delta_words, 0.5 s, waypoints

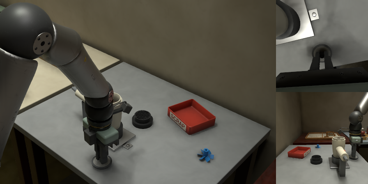R -94 780 848, 0 100 0, 64 0 -77, 12. Camera 804, 1 55 84, 100 -2 0

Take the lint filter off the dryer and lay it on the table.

R right 0 open 19
